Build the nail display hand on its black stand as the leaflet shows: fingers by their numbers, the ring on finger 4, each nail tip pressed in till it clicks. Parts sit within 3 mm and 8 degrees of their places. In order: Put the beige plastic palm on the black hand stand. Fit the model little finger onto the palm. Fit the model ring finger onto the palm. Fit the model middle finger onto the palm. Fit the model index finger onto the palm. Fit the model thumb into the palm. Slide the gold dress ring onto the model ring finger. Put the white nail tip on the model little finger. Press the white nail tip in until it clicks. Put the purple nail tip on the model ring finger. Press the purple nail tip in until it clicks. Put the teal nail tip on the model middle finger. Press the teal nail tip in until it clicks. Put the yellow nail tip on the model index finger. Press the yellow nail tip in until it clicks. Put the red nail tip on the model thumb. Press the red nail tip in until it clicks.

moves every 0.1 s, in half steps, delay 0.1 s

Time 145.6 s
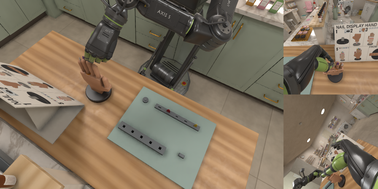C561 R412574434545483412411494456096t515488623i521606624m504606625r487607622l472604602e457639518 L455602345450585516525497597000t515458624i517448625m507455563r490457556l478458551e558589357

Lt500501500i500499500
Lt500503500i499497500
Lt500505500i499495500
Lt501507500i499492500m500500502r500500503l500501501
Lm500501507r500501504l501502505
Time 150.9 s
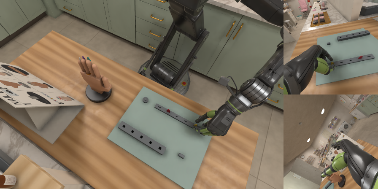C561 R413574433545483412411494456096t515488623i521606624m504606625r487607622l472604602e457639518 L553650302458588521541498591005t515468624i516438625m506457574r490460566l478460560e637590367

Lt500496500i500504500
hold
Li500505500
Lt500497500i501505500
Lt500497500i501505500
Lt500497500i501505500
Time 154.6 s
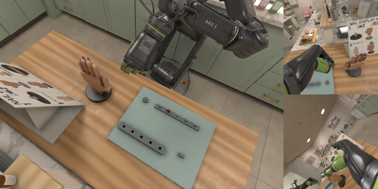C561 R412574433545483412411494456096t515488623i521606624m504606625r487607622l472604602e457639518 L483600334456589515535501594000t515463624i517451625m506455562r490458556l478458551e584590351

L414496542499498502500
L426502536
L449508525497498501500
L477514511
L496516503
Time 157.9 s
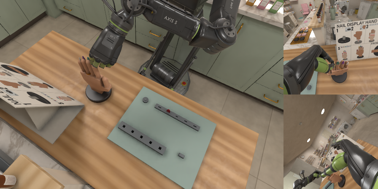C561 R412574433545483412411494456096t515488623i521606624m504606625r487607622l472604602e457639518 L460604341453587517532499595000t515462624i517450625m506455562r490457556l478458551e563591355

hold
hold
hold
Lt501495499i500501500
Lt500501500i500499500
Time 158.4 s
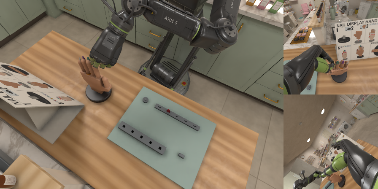C561 R412574434545483412411494456096t515488623i521606624m504606625r487607622l472604602e457639518 L460605341453587517532499595000t515462624i517450625m506455562r490457556l478458551e563590355

Lt500502500i500498501
Lt500504500i499497501
Lt500508500i498487501m500501503r500501502l500501501
Lt500508500i498484501m500501506r500500504l501502505
Lt500503500i499492499m500500505r500501505l500501503
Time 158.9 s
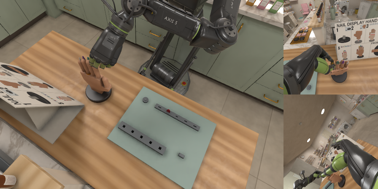C561 R412574433545483412411494456096t515488623i521606624m504606625r487607622l472604602e457639518 L460605341453587517532499595004t515469624i516443626m506455564r490458557l478458551e563590355

Lt500497500i500498499m500502505r500501503l501502506
L504496502501498498500i500502499m500502504r501503504
L505494504499496497500m500500505
L504490506500492496500i500501500r500501503l500500502
L504490506498492495500m500500502r500500502
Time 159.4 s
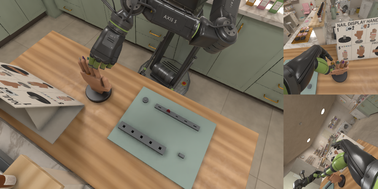C561 R412574433545483412411494456096t515488623i521606624m504606625r487607622l472604602e457639518 L460604342454587516530498595005t515468624i515438625m506457572r491460563l479461558e563590355

L502492505500494496500m500500502
L503496504m500500501r500500502
L504498500500498500500
hold
hold
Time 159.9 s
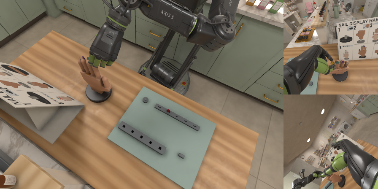C561 R412574434545483412411494456096t515488623i521606624m504606625r487607622l472604602e457639518 L460604342456589514526498597005t515468624i516439625m506457574r490460566l478461559e560588356

hold
L504498500497500501500
hold
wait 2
Lt500495500i500504500
hold
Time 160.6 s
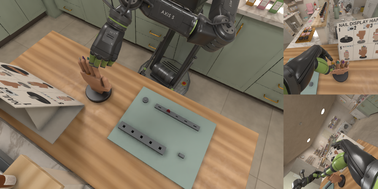C561 R412574433545483412411494456096t515488623i521606624m504606625r487607622l472604602e457639518 L460604342456589513526499597005t515468624i516439625m506457574r490460566l478461559e561589356

Lt500495500i501505500
Lt500495500i501505500
Lt500496500i501505500
Lt500495500i501505500
Lt500495498i500505498
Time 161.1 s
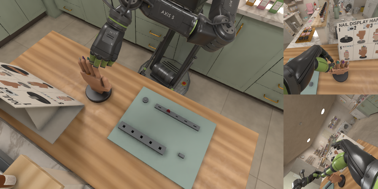C561 R412574433545483412411494456096t515488623i521606624m504606625r487607622l472604602e457639518 L460604342456589513526499597000t515461625i517445626m506457574r490460566l478461559e561589356

Lt502484493i503516492m500500497r500499498l501500498
Lt503473487i505526486r500500497
Lt504471485i505528484m500500497r500500497l501499497
Lm500500497r500500497
Lt505473486m500500497r500500497l501500498
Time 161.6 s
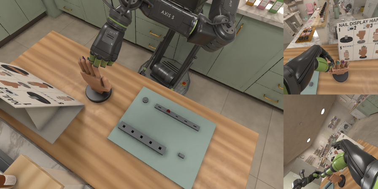C561 R412574433545483412411494456096t515488623i521606624m504606625r487607622l472604602e457639518 L460604342456589513526499597000t514458623i517448625m506456571r490460564l479461557e561589356

Lm500500497r500500497l500500498
Lm500500497r500500497l500500498
hold
L503500499m500500497r500499497l500499498
L503502499
L503504499t506473487m500500497l500499498
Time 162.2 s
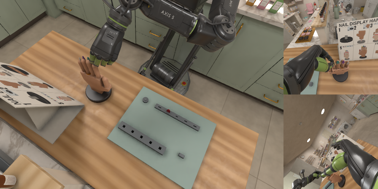C561 R412574434545483412411494456096t515488623i521606624m504606625r487607622l472604602e457639518 L460604342456589513526499597000t514458623i517448625m506456566r491460559l479460553e561589356

L503506499m500499498r499499498
L503510499
L501514498
L501518498t506473486r500498499l500499499
L501522498
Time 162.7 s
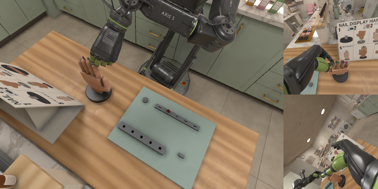C561 R412574434545483412411494456096t515488623i521606624m504606625r487607622l472604602e457639518 L460604342455588512526500597000t515458623i517448625m506455563r490459556l478459551e561589356

L501524498
hold
L503516499
L504510500
L504502500
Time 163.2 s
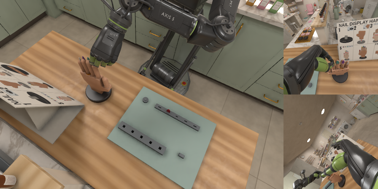C561 R412574434545483412411494456096t515488623i521606624m504606625r487607622l472604602e457639518 L460605342454588512526500597000t515458623i517448625m506455563r490457556l478458551e561590356

L504498502
L504496502
hold
hold
hold
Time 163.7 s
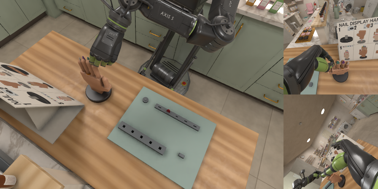C561 R412574433545483412411494456096t515488623i521606624m504606625r487607622l472604602e457639518 L460604342456589513526499597000t515458623i517448625m506455563r490457556l478458551e561589356

L504496502t505479491i504521490
Lt502493497i501508497
Lt500501500i500499500
Lt500503500i500497500
Lt500504500i500495500
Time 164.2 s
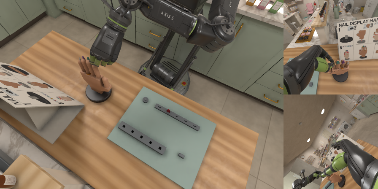C561 R412574433545483412411494456096t515488623i521606624m504606625r487607622l472604602e457639518 L460604342456589513526499597000t514459623i517447625m506455563r490457556l478458551e561589356

Lt501507500i499493500m500500502r500502504l500502503
Lm500501507l500501503
Lt501504501m500501505r500502507l501502506
Lt500502501l500501503
Lm500501504r500500504l501502504
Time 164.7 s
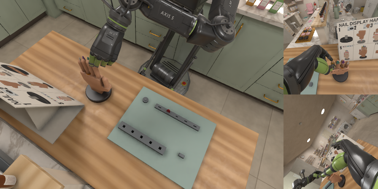C561 R412574434545483412411494456096t515488623i521606624m504606625r487607622l472604602e457639518 L460604342456589513526499597004t515467624i516439625m506456568r490459560l478459554e561589356

Lr500500502l501501503
L504488500r500500502
L509478500m500500502r500500502
L533474491502502501500m500499502l500500501
L560482480502504501500e555498482
